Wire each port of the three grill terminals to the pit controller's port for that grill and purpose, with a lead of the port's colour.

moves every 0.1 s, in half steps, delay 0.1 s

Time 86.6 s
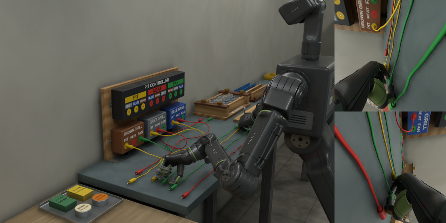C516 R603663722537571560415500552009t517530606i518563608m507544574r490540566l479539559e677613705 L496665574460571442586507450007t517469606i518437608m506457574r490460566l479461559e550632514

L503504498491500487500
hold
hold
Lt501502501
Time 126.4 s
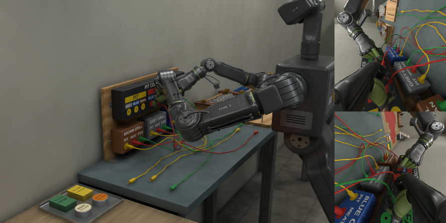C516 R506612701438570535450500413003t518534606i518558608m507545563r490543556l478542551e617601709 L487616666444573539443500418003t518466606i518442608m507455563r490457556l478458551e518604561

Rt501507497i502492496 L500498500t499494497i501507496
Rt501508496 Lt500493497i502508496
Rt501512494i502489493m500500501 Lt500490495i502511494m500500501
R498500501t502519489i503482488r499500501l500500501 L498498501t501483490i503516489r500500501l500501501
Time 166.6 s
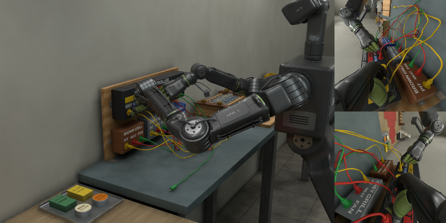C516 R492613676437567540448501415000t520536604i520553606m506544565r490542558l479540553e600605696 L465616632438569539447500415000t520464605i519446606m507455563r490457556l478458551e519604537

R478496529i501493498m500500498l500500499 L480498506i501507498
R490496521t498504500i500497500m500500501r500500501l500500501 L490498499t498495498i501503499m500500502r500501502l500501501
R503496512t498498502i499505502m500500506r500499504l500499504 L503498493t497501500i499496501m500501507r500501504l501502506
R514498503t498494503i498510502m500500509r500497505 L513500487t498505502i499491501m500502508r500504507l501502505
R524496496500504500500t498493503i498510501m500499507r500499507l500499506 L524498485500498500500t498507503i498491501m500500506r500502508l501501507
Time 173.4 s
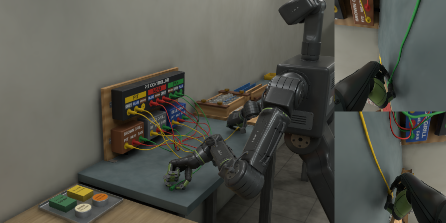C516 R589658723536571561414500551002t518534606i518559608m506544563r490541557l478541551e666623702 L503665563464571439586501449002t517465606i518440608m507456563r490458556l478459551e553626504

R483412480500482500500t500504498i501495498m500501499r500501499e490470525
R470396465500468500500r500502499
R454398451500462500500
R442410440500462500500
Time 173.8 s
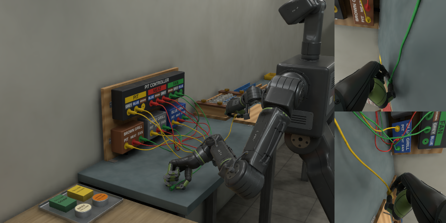C516 R583640718525571566407500536003t518534606i518559608m506545562r490543556l478542551e664618706 L503665563464571439586501449003t517465606i518440608m507455563r490458556l478458551e553626504

R429422431500464500500
R423434426500466500500
R420444423500466500500
R418452422501468502500
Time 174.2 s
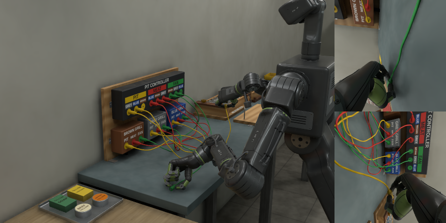C516 R564623701504571570400500506003t518534606i518559608m506545562r490543556l478542551e642620706 L503665563464571439586501449003t517465606i518441608m507455563r490458556l478458551e553626504

R416460421501470502500
R415464419500470500500e402490477
R413468421500468500500
R411472422498468501500t500506497i501494497
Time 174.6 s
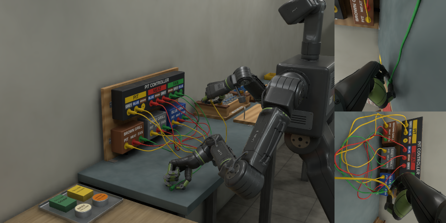C516 R544615684488570570402501482003t518534606i518559608m506545562r490543556l478542551e620618701 L503665563464571439586501449003t517465606i518441608m507455563r490458556l478458551e553626504

R410476423498470501500t500507497i501493496
R410480423499470503500t500508496i501492495
R409482425499468503500t501509496i502491495
R406486428498468501500t501510495i502490494
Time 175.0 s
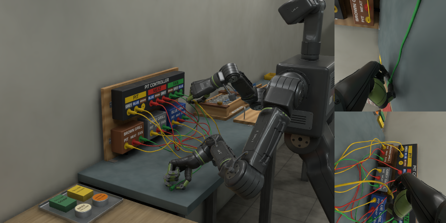C516 R526611669474571566407500463003t518534606i518559608m506545562r490543556l478542551e606616694 L503665563464571439586501449003t517465606i518441608m507455563r490458556l478458551e553626504

R402488433498466501500
R400492438499462503500
R398496445499460503500
R395500456499458503500
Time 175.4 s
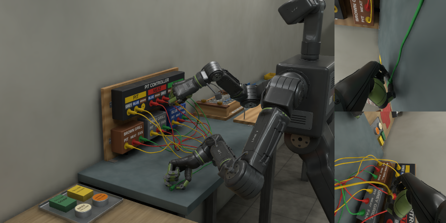C516 R500609652456571555423501436003t518534606i518559608m506545562r490543556l478542551e591608683 L503665563463571440586501449003t517465606i518441608m507455563r490458556l478458551e553626504

R409504478499458503500
R427506497498462501500
R450506511497472502500
R469506515498482504500
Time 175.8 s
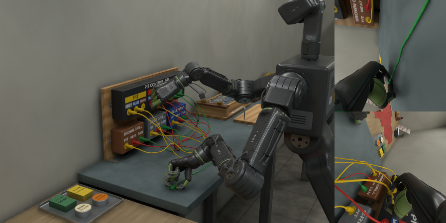C516 R483610648442571541443501418003t518534606i518559608m506545562r490543556l478542551e585602680 L503665563464571440586501449003t517466606i518441608m507455563r490458556l478458551e553626504

R487504513499490503500
Rt500507497i501493496
Rt500504498i501495497
hold
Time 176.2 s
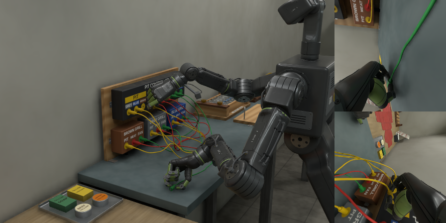C516 R480611649440570538447500415003t517534606i518559608m506545562r490543556l478542551e585602680 L503665563463571440586501449003t517466606i518441608m507455563r490458556l478458551e553626504

hold
Ri501496498
hold
R504500502
hold
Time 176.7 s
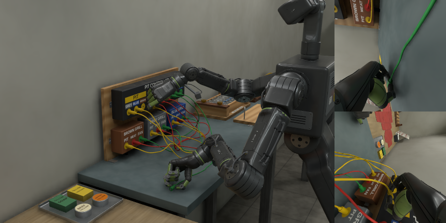C516 R481611649440570538447500415003t517534606i519559608m506545562r490543556l478542551e586602680 L503665563463571440586501449003t517466606i518441608m507455563r490458556l478458551e553626504

hold
hold
R499500506500498500500
R493504512
R491506515500498500500
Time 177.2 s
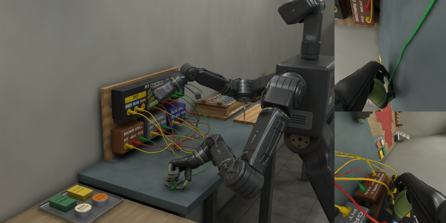C516 R480612650440570537448500415003t517534606i519559608m506545562r490543556l478542551e586602680 L503665563463571440586501449003t517466606i518441608m507455563r490458556l478458551e553626504

R491504513500496500500
R494502509
R496500505
R498498504
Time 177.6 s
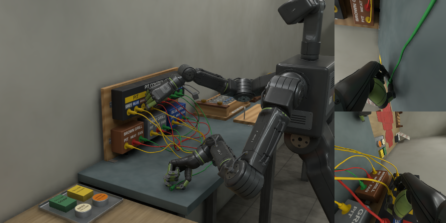C516 R478613653439571536449500414003t517534606i519559608m506545562r490543556l478542551e585601680 L503665563464571440586501449003t517466606i518441608m507455563r490458556l478458551e553626504

R496496505
R496496505
R498494504
hold
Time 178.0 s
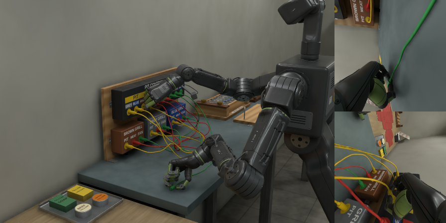C516 R477613653439571536449500414003t517534606i519559608m506545562r490543556l478542551e585600680 L503665563464571440586501449003t517466606i518441608m507455563r490458556l478458551e553626504

hold
hold
hold
hold
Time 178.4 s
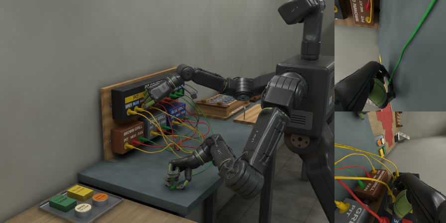C516 R477612653439571536449500414003t518534606i519559608m506545562r490543556l478542551e584600680 L503665563463571440586501449003t517466606i518441608m507455563r490458556l478458551e553626504

hold
R501498502t501505498i501494497m500500501r500500501
R499498503t501509496i501491495l500500501
R496498505t501512494i502489493
R495498508t502515493i503486492
R494498509t502517490i504484490r499500499
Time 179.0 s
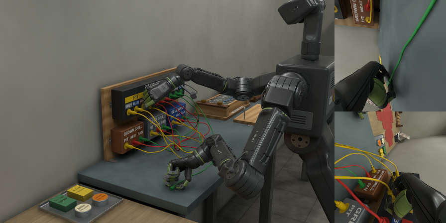C516 R476613654439571536449500414003t518534606i518558607m506545563r490543557l478542552e584600679 L503665563463571440586501449003t517466606i518441608m507455563r490458556l478458551e553626504

R494498509t502519489i504482489l500500499
R492498510t502521487i505481487
R493498512t502524485i505479485m500500499
R493498512
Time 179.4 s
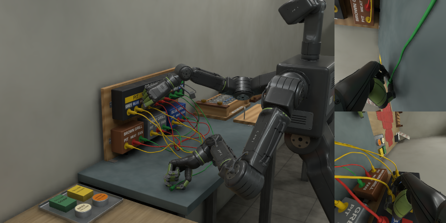C516 R475612654439571536450500414003t519534606i518558607m506545563r489543556l478542551e583599679 L503665563463571440586501449003t517465606i518441608m507455563r490458556l478458551e553626504

hold
hold
hold
R502498503t500513493i502488494
R506498501t500500499i500499500
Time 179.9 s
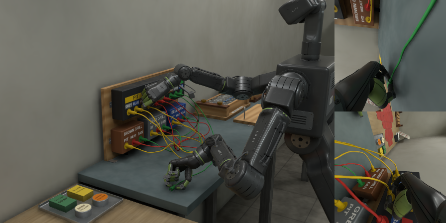C516 R474612655439571536450500414003t519534607i518559607m506545562r489543556l478542551e583599679 L503665563464571440586501449003t517466606i518441608m507455563r490458556l478458551e553626504

R506500501t500498500i500502500
R507500500t501497500i500503500
R515500493502502503500t500498500
R520500487503502505500
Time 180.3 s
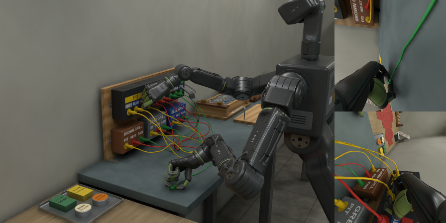C516 R475613655439570536449500414005t519532607i518561608m506545562r489543556l478542551e584599679 L503665563464571439586501449003t517466606i518441608m507455563r490458556l478458551e553626504

R524500485504502507500m500499502r500499501l500499501
R524500485504502507500t499500500m500499506r500499502
R516500492502502503500i500501500m500500507r500498506l501498505
Rt499500500m500500506r500499504l501499504
